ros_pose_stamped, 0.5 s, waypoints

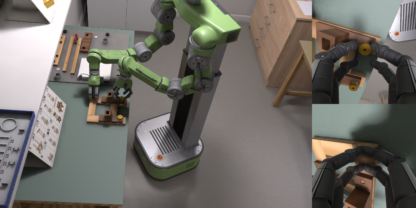R 540 -100 33, 18 37 -91, -40 -82 -41, 0, tips 18 -8 145, 18 5 144, -18 6 144, -18 -7 146. L 396 -20 79, 8 -4 -100, -97 22 -8, 22, tips 18 19 147, 18 -19 147, -18 -18 147, -18 19 146. Base. Camera 945 1208 1579, -36 -55 -76, -89 44 10
right_pose: {position: {x: 0.5397, y: -0.1001, z: 0.0327}, orientation: {x: -0.952, y: 0.222, z: -0.047, w: 0.203}}
right_gripper: {position: 0.0000}
right_thumb: {thumb_x: 0.0182, thumb_y: -0.0080, thumb_z: 0.1454}
right_index: {index_x: 0.0184, index_y: 0.0050, index_z: 0.1443}
right_middle: {middle_x: -0.0184, middle_y: 0.0058, middle_z: 0.1440}
right_ring: {ring_x: -0.0184, ring_y: -0.0072, ring_z: 0.1456}
left_pose: {position: {x: 0.3964, y: -0.0202, z: 0.0794}, orientation: {x: -0.623, y: 0.781, z: -0.038, w: 0.019}}
left_gripper: {position: 0.0216}
left_thumb: {thumb_x: 0.0182, thumb_y: 0.0187, thumb_z: 0.1468}
left_index: {index_x: 0.0184, index_y: -0.0190, index_z: 0.1469}
left_middle: {middle_x: -0.0184, middle_y: -0.0184, middle_z: 0.1466}
left_ring: {ring_x: -0.0184, ring_y: 0.0191, ring_z: 0.1465}
base: {forward: 0.0000, left: 0.0000, turn_left: 0.000}

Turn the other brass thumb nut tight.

right_pose: {position: {x: 0.5391, y: -0.1003, z: 0.0297}, orientation: {x: -0.953, y: 0.223, z: -0.046, w: 0.202}}
right_gripper: {position: 0.0005}
right_thumb: {thumb_x: 0.0182, thumb_y: -0.0051, thumb_z: 0.1443}
right_index: {index_x: 0.0184, index_y: 0.0060, index_z: 0.1445}
right_middle: {middle_x: -0.0184, middle_y: 0.0063, middle_z: 0.1442}
right_ring: {ring_x: -0.0184, ring_y: -0.0041, ring_z: 0.1440}
left_pose: {position: {x: 0.3961, y: -0.0212, z: 0.0548}, orientation: {x: -0.622, y: 0.782, z: -0.041, w: 0.019}}
left_gripper: {position: 0.0197}
left_thumb: {thumb_x: 0.0182, thumb_y: 0.0177, thumb_z: 0.1468}
left_index: {index_x: 0.0184, index_y: -0.0182, index_z: 0.1468}
left_middle: {middle_x: -0.0184, middle_y: -0.0174, middle_z: 0.1466}
left_ring: {ring_x: -0.0184, ring_y: 0.0171, ring_z: 0.1465}
base: {forward: 0.0000, left: -0.0001, turn_left: 0.000}
